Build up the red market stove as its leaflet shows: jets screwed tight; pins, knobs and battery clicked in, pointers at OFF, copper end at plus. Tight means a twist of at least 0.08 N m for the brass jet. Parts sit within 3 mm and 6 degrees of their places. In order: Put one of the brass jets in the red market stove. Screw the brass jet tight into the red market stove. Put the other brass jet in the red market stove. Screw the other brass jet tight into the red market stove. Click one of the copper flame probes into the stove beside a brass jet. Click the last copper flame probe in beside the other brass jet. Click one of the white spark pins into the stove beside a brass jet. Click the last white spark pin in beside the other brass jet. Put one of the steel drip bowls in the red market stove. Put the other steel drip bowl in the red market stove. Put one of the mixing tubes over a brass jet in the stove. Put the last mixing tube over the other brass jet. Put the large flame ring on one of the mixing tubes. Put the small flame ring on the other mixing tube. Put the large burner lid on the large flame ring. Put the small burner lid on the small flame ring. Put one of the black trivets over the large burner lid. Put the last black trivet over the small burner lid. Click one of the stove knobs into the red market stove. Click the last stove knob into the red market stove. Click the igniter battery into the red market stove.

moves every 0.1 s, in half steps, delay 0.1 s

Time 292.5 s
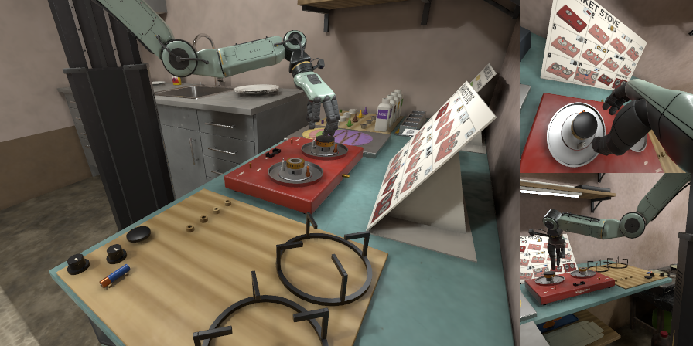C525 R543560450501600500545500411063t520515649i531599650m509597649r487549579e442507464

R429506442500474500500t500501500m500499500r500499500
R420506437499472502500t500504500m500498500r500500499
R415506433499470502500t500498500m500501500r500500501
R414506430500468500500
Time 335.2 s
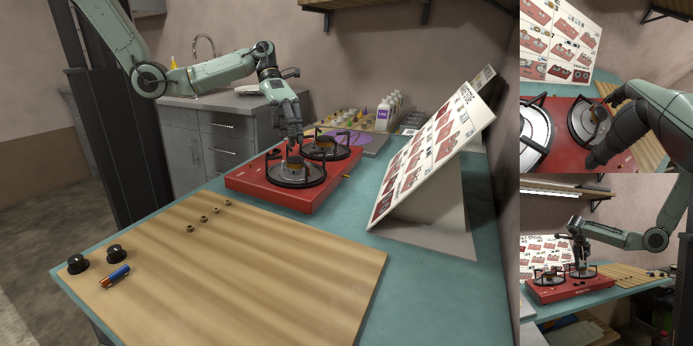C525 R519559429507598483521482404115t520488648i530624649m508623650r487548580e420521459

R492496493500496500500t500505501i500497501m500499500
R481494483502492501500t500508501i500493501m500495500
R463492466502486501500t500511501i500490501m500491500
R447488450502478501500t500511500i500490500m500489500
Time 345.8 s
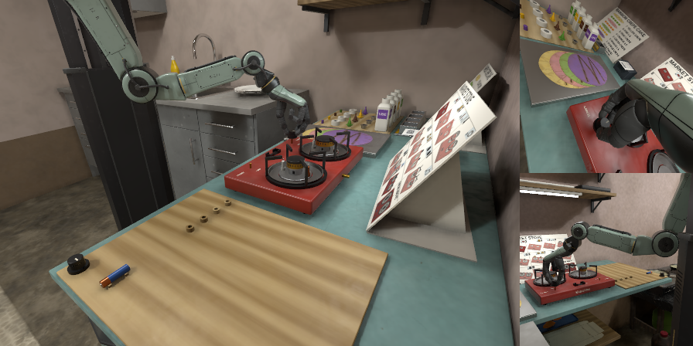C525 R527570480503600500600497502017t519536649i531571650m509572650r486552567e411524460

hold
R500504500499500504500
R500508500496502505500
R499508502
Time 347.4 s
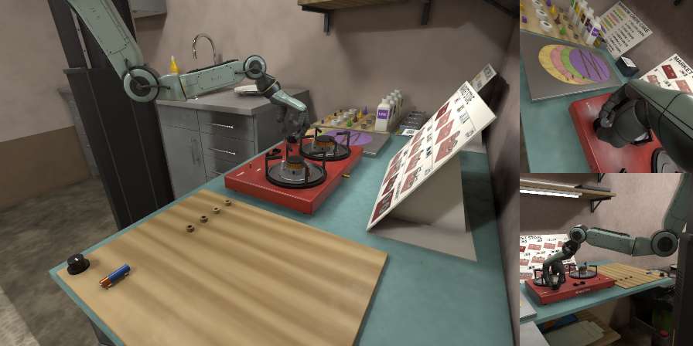C525 R527575480501600498600499502017t519535649i531571650m509572650r486552567e412524460

R500512500
Rt502515496m499493497
Rt502517496i498493498m499492497
R500506500t502519495
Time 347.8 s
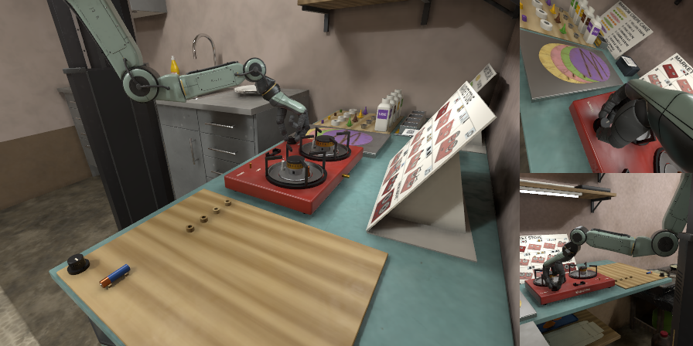C525 R527576480501600498600499502017t519535649i531571649m508571649r486552567e412524460

R500502500m500492497
R501500498
R501496498t502518495i499492497
hold
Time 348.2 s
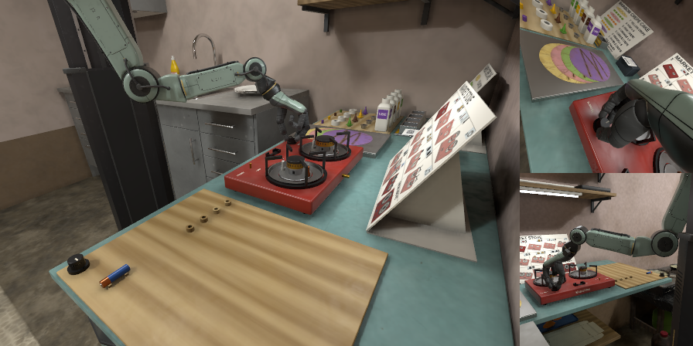C525 R527576480501600498600499502017t519535649i530571650m508572650r486552567e412524460

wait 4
Rt501509498i499496499m500495498
Rt500501500i500501500m500499500
Rt500499500m500501500
Ri500501500
Rt500500499i500501500m500501500
Rt500500499i500501500m500502500
Rt500496500i500505500m500505500r500500501
Rt500492500i500510500m500510500r500498506
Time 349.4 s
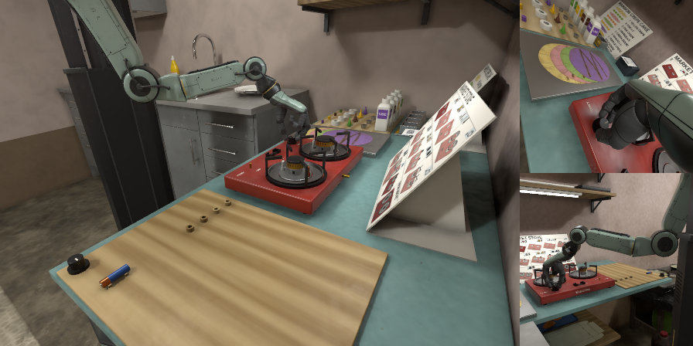C525 R527575480501600498600499502022t520532649i531573650m509574650r486552567e412524460

Rt500493500
Rt500498500r500499506
Rt500502500r500499506
Rr500499506
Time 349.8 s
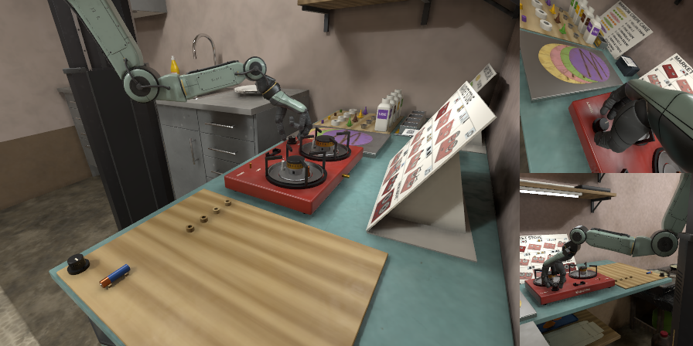C525 R527575480501600498600499502038t520526649i531583650m509583650r486550573e412524460

Rr500498505
Rr500499503
hold
hold
R500488500
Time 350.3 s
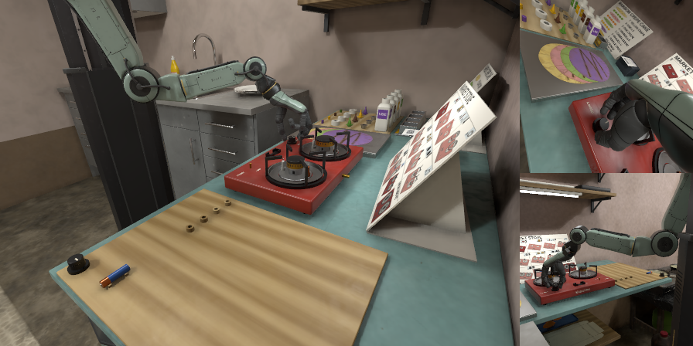C525 R527575480501600498600499502036t520528649i531583650m509583650r487548579e412524460

R500472500t500499500i500502500m500501500
R498448499
R497432497
R491436484499502502500
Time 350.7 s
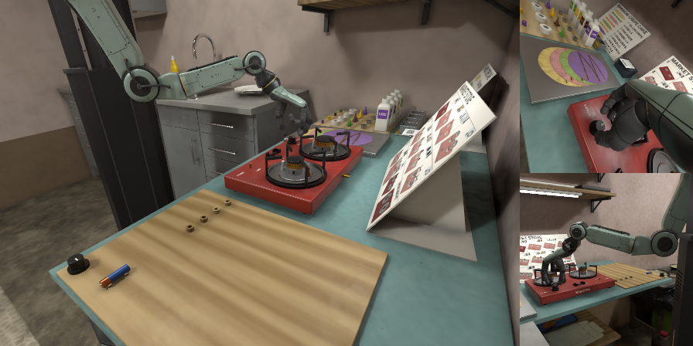C525 R527569480501600498600499502037t520528649i531584650m509584650r487548580e412524460

R480452466499506502500
R466472444500508500500
R454486425500510500500
R446496412499512502500
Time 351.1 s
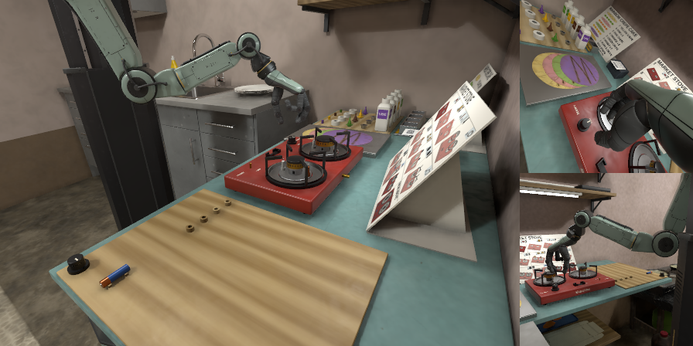C525 R522558473501600498600499498038t520527649i531585650m509584650r487548580e409525458

R445498407499512502500
R445500407499512502500
R445502407499512502500
R443502407499512502500
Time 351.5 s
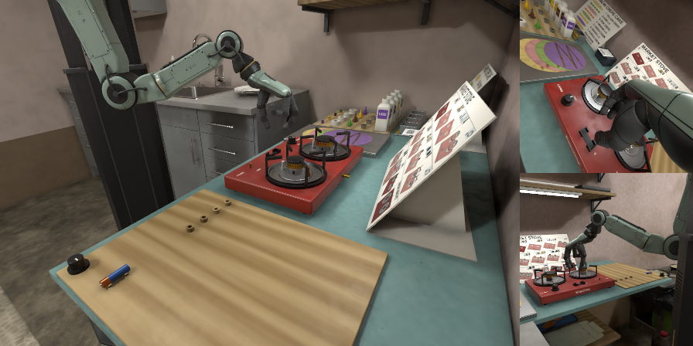C525 R510557453501600498599499489038t520527649i531585650m509584650r487548580e398528454

R443500407499512502500
R445500407500512500500
R445502407500512500500
R444504409499512502500
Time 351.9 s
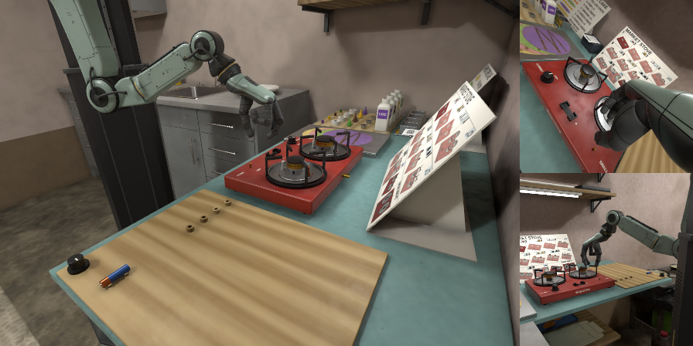C525 R498557433501600499598499480038t520527649i531585650m509584650r487548580e388529452

R444508409497514501500
R441514412497514501500
R435518417499512502500
R430520419499512502500
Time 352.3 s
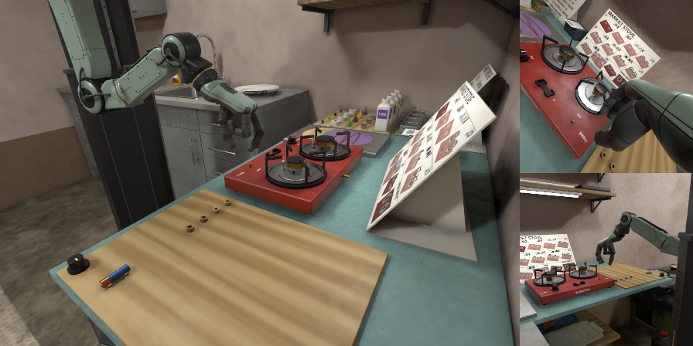C525 R487559416501600499596499472038t520527649i531585650m509584650r487548580e381530453

R429520423497512501500
R427522424497512501500
R424522425499514502500
R423522427499514502500
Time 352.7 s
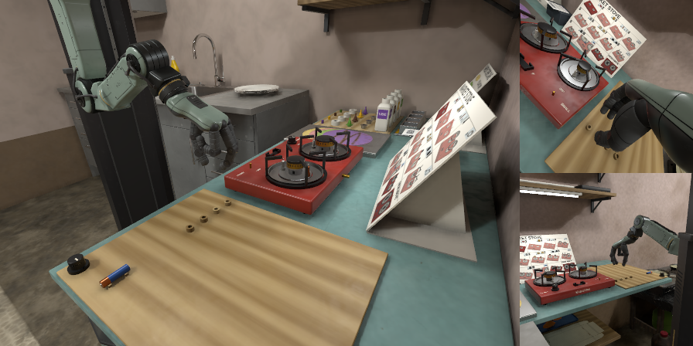C525 R470563396501600499593499463038t520527649i531585650m509584650r487548580e376529457

R425520428499512502500
R423520427499512502500
R424520425497512501500
R424520425497512501500
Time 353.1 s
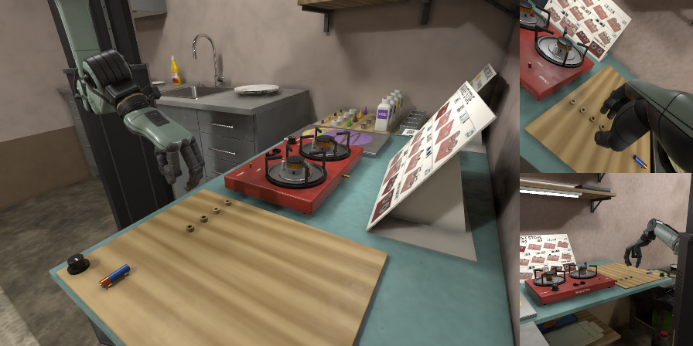C525 R453568380500600500589500454038t520527649i531585650m509584650r487548580e376529459

R424520425499512502500
R425520428499512502500
R423520427499512502500
R424520425499512502500
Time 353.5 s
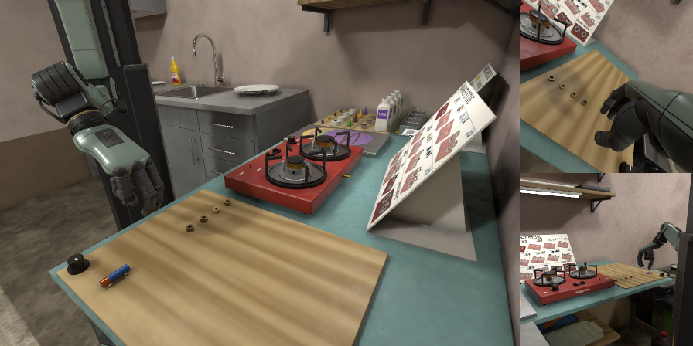C525 R436572364501600500584499446038t520527649i531585650m509584650r487548580e379530456

R426520426499512502500
R432518434499512502500
R441516444499510502500
R459510460499508504500
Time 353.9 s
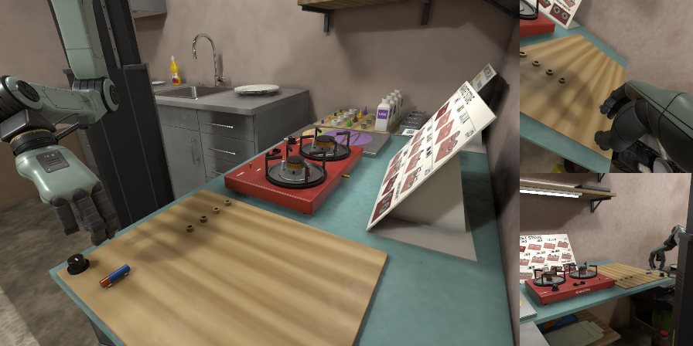C525 R419576349501600501579499439038t520527649i531585650m509584650r487548580e380529448

R477506475
R489502488
hold
hold
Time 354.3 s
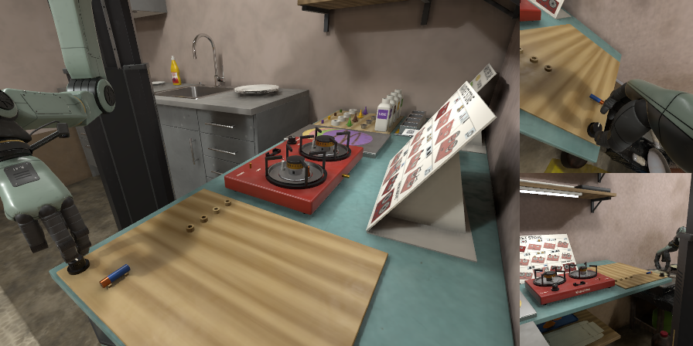C525 R413578343500600500577500436038t520527649i531585650m509584650r487548580e380529443

hold
hold
R500512500
R500524500501502498500
R500532500
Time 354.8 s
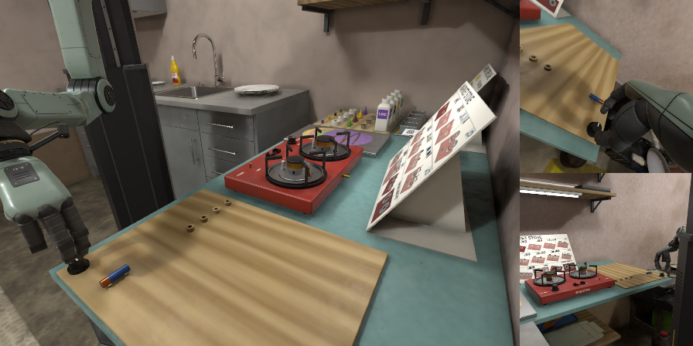C525 R413579343499600500577500436038t520527649i531585650m509584650r487548580e380529444

R500534500
R500526500
R500516500
hold
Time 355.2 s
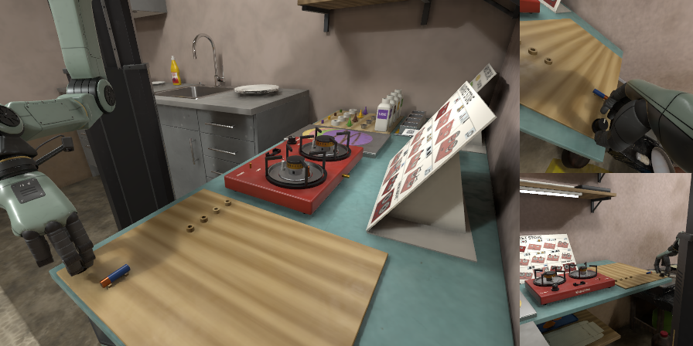C525 R413586343500600500576500436038t520527649i531585650m509584650r487548580e380529444

hold
Rt500502500i500498500m500498500
Rt500506500i500495500m500494500
hold
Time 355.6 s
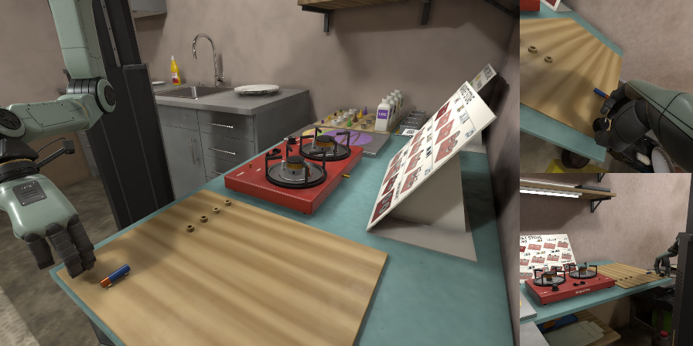C525 R413586343500600500576500436036t520528649i531584650m509583650r487548580e380529444

Rt500505500i500495500m500494500
Rt500504500i500495500m500494500
Rt500504500i500495500m500494500
Rt499504500i500495500m500494500
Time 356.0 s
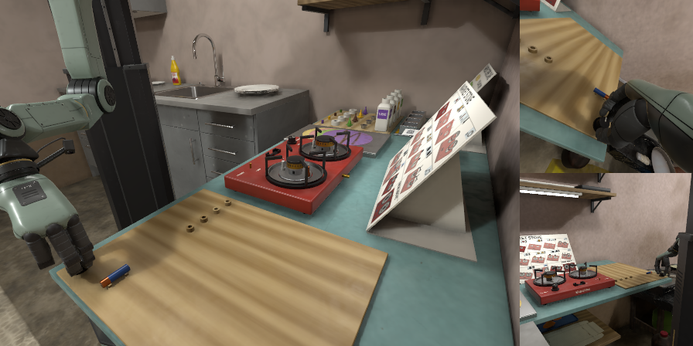C525 R413586343500600500576500436023t520534649i531578650m509575650r487548580e380529444

Rt499500500i499495500m500499500
Ri499495500
Rt500503499i500499500m499497499
Rt501511498i500498499m499494498r500500499
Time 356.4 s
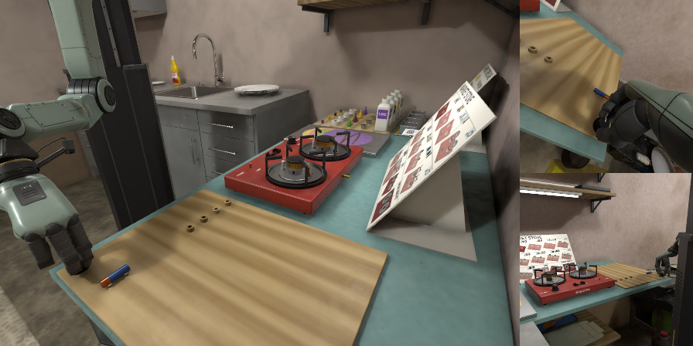C525 R413586343500600500576500436020t519534649i531573650m509574651r487548580e380529444

Rt502516496i499496498m499492497r500500496
Ri499495498
Rt501514496i499493498m500492497r500500496
R500496500r500500497
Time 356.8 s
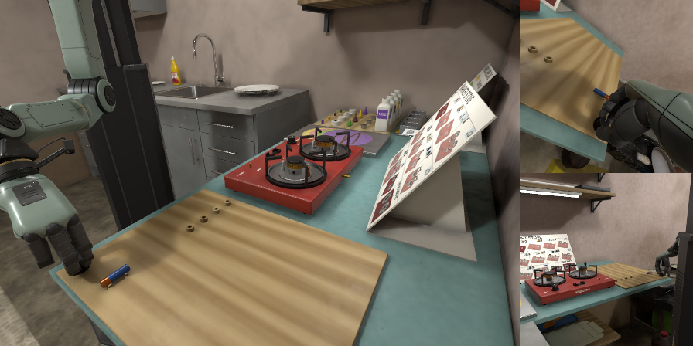C525 R413586343500600500576500436017t520537649i531574650m508573650r487548576e380529444

R500488500t500514496m500491497r500500497
R500480500r500501497
R500474500t500515496m499491496r500501497
R500474500r500501497
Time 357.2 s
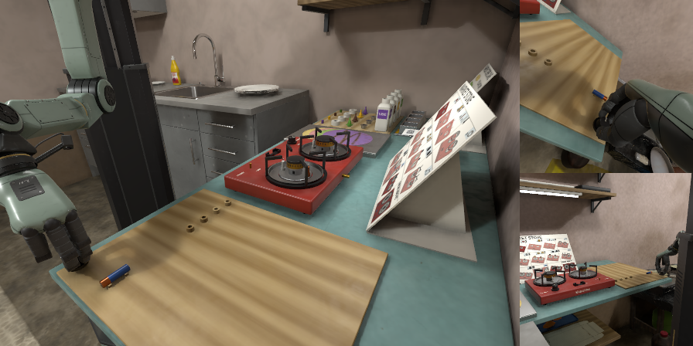C525 R413583343500600500576500436017t520537649i531573650m508573651r487549572e380529444

R500482500t501516496r500501497
R500490500t501516495m500491496r500501497
Rt501517495i498493497r500501498
Rr500501498
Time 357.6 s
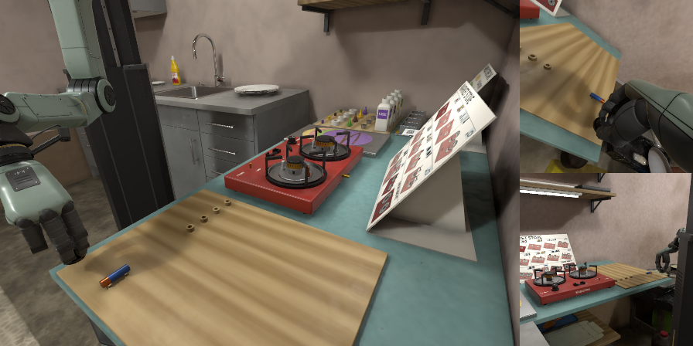C525 R413580343500600500576500435017t520537649i531573650m508572650r486550569e380529444

hold
Rt501518495i499492498m499490496r500501499
hold
hold
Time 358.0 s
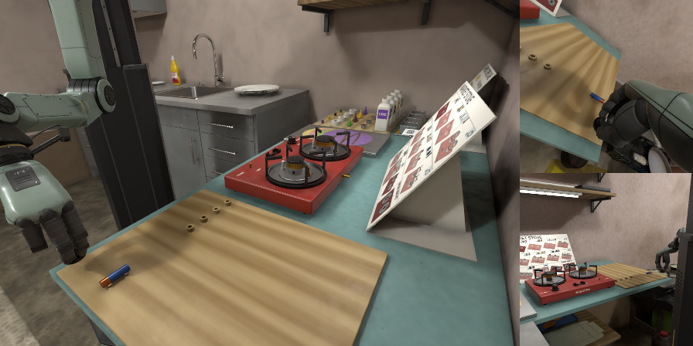C525 R413580343500600500576500436017t520537649i531573650m508572650r486551567e380529444

R508498507
R520496515
R536492531
R550488545
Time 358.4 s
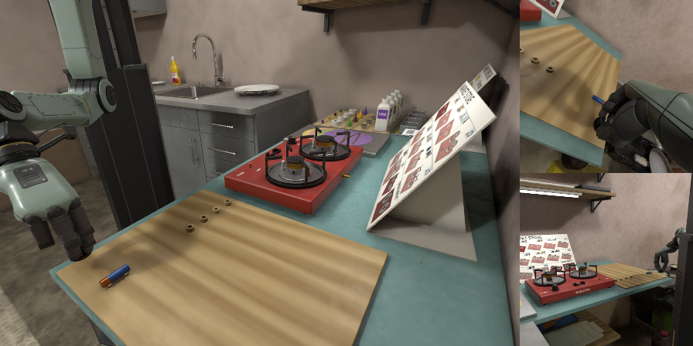C525 R416579345500600500576500435016t520537649i531573650m507572650r486552567e380529445

R567486557498498499500
R579484567
R581482572500498500500
R582482570500498500500
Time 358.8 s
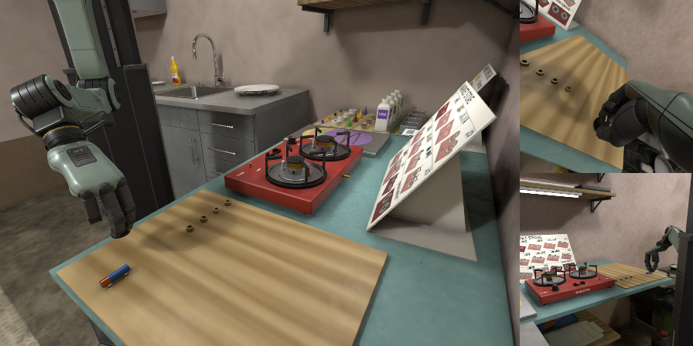C525 R431576358500600499577500436016t520537649i531573650m507572650r486552567e379530454

R584482571
R583482573
R580482574500498500500
R578482575
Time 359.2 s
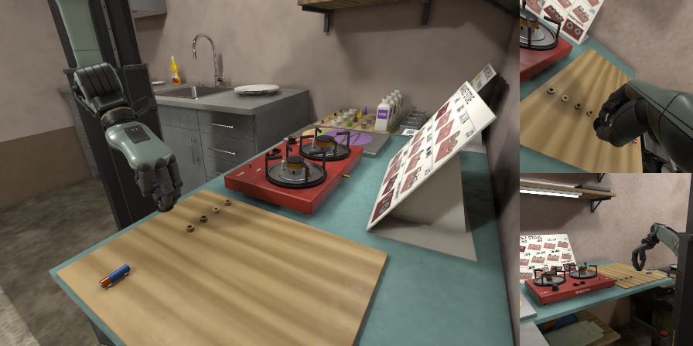C525 R449572374499600499577500437016t520537649i531573650m507572650r486552567e376529459

R575482578t500518494m500490496
R572482581501498498500
R566482584
R563482587
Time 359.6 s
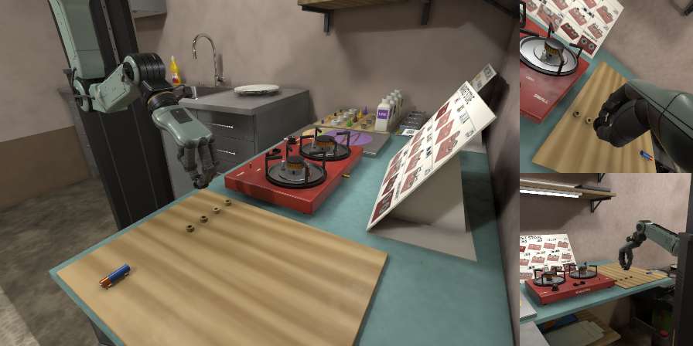C525 R466568392498600498578500437016t519537648i531573650m508573651r486552567e373529459

R563480589500498500500
R562482591
R560482590
R559484588
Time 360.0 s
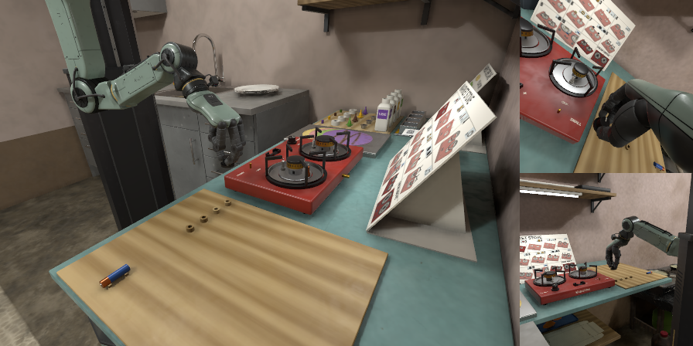C525 R479564411498600497578500438016t519537648i531573650m508573651r486552567e375529456

R552488577
R543496561500498500500
R526520541
R514538522
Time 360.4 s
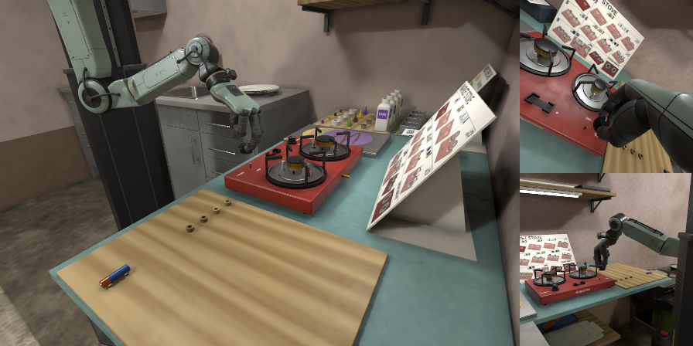C525 R490562427498600496579499438016t519537648i531573650m508573651r486552567e382529454

R504538508
R499528502
R498514499
hold
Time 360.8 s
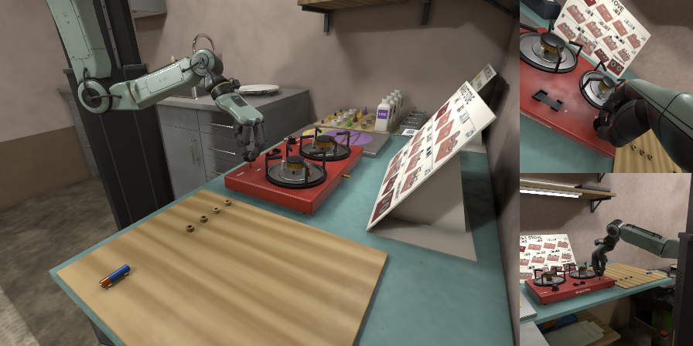C525 R491570429498600497579500438016t519537648i531573650m508573651r486552567e382530454

hold
R500500500
Rt500517495i498491497
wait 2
R500502500501502498500
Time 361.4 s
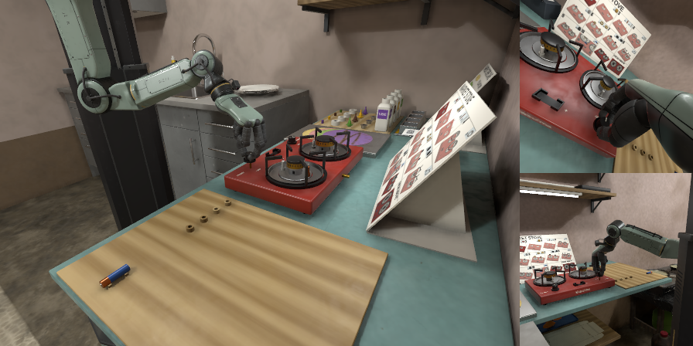C525 R491570429498600497579500438016t519537648i531573650m508573651r486552567e381530454

R500504500501504496500
R500506500499504496500
R502506501499504497500
R499506502499504497500
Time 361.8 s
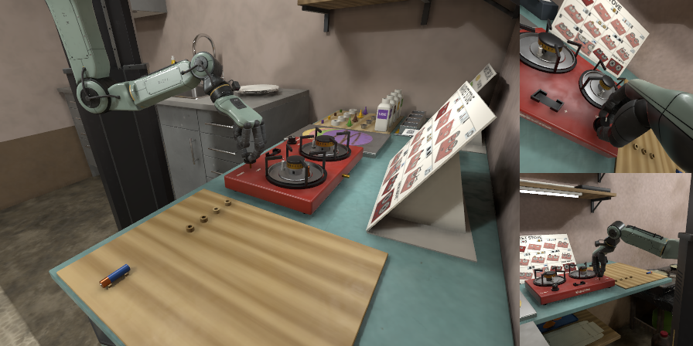C525 R491571428500600497577498437016t519537648i531573650m508573651r486552567e380530454

R500506500
R500508500500500500500
R500506500
R500504500
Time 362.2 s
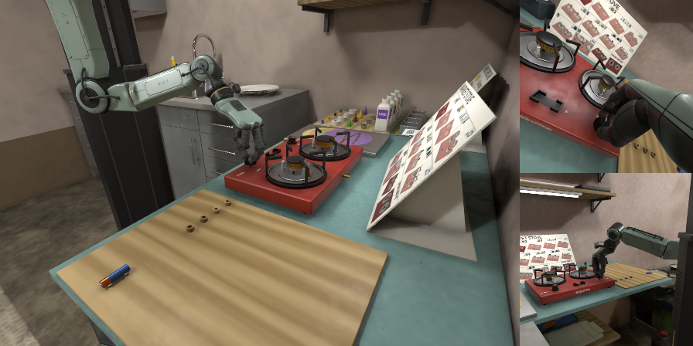C525 R491572429501600497576497435016t519537648i531573650m508573651r486552567e380530454

hold
hold
hold
R500504500
R500510500
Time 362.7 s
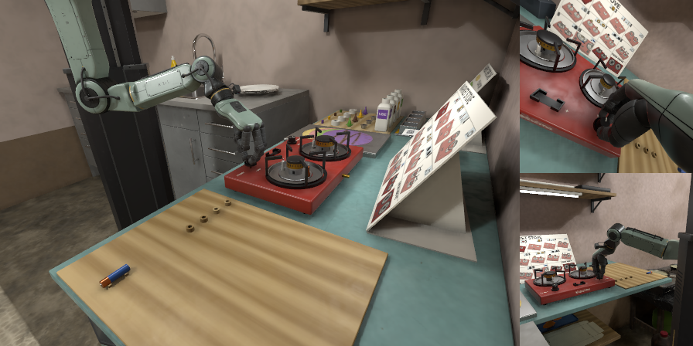C525 R491573429501600497576497436016t519537648i531573650m508573651r486552567e380530454

R500514500
R498516499
R498514499
R500512500t502518495m500489495
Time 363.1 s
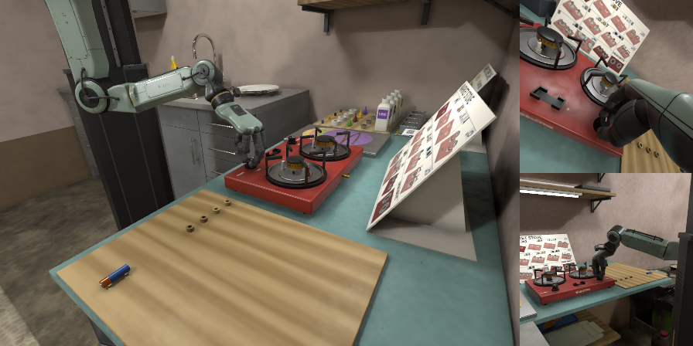C525 R491576429501600497576497436016t519537648i531572650m508573651r486552567e379530454

hold
hold
R500506500
R500502500
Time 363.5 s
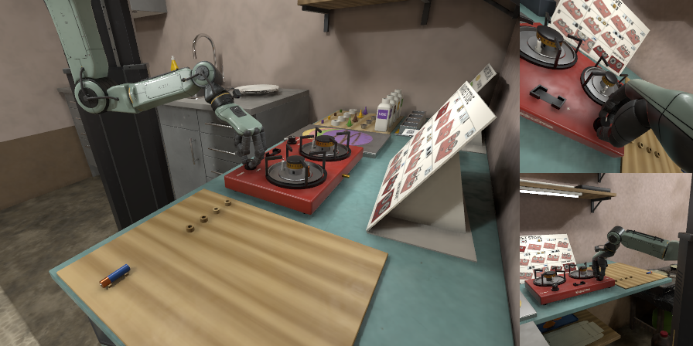C525 R491576429501600497576497436016t519537649i531572649m508572650r486552567e379529454

R500498500
R500496500
R500496500
hold
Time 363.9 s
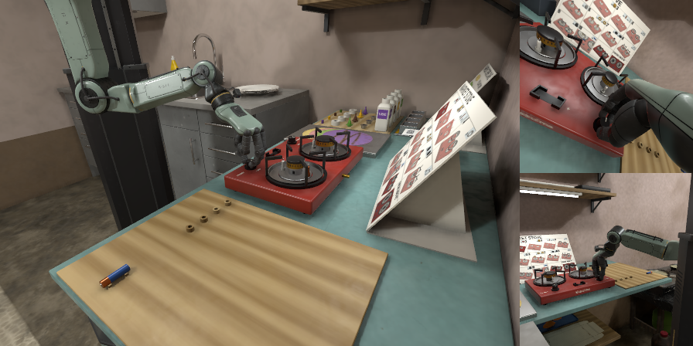C525 R491576429501600497576497436016t519537649i531572650m508572650r486552567e379530454

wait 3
Rt501509498i499496499m500495498
Rt500501500i500500501m500499500
Rt500499500i500501500m500501500
hold
Rt500500499i500501499m500501499
Rt500499500i500501500
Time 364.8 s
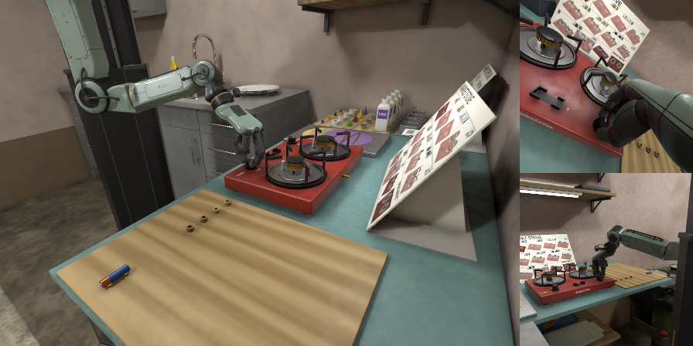C525 R491575429501600497576497436020t519534649i531574650m508574651r486552567e379530454

Rt500496500i500505500m500505500r500500501
Rt501492500i500509500m500511499r500498506
Rt501494500m500509500r500497508
Rt501497500r500497508
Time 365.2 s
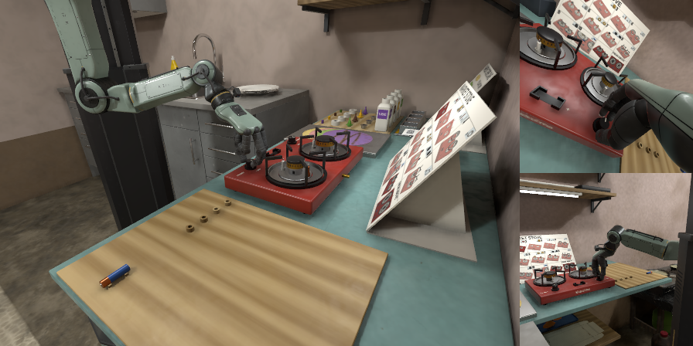C525 R491575429501600497576497436032t519529649i531580650m508582650r487550570e379530454

Rm500501500r500499506
Rt500501500r500500505
hold
hold
